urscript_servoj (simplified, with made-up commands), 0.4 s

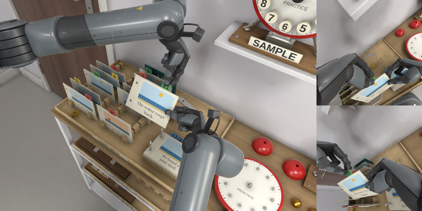R joints 21 31 -13 101 78 -60 66, 612 -78 193, -15 97 -18, 88 5 -48, 0, tips 16 42 123, 24 56 124, 6 55 124, -13 42 57. L joints 82 15 -52 57 65 -98 58, 652 -34 260, -48 -6 -87, -87 -10 49, 3, tips 17 -36 124, 24 -56 125, 6 -55 125, -14 -43 56. Torso joints 639. Base. Camera 252 -340 727, 50 43 -75, 67 -74 2
right: servoj([0.3657, 0.5490, -0.2335, 1.7627, 1.3645, -1.0462, 1.1449])
right: rq_move(255)
right: set_thumb([0.016, 0.042, 0.123])
right: set_index([0.024, 0.056, 0.124])
right: set_middle([0.006, 0.055, 0.124])
right: set_ring([-0.013, 0.042, 0.057])
left: servoj([1.4333, 0.2693, -0.9096, 0.9895, 1.1279, -1.7156, 1.0099])
left: rq_move(248)
left: set_thumb([0.017, -0.036, 0.124])
left: set_index([0.024, -0.056, 0.125])
left: set_middle([0.006, -0.055, 0.125])
left: set_ring([-0.014, -0.043, 0.056])
set_torso([0.639])
set_base([0.000, 0.000, 0.0000])

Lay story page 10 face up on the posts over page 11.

right: servoj([0.3886, 0.5931, -0.2339, 1.7497, 1.3774, -1.1376, 1.2595])
right: set_thumb([0.021, 0.073, 0.106])
right: set_index([0.023, 0.039, 0.117])
right: set_middle([0.006, 0.040, 0.116])
right: set_ring([-0.013, 0.042, 0.056])
left: servoj([1.2973, 0.5000, -0.9032, 1.3362, 1.0614, -1.6972, 1.0632])
left: rq_move(219)
left: set_thumb([0.017, -0.031, 0.124])
left: set_index([0.025, -0.062, 0.125])
left: set_middle([0.006, -0.061, 0.125])
left: set_ring([-0.013, -0.041, 0.064])
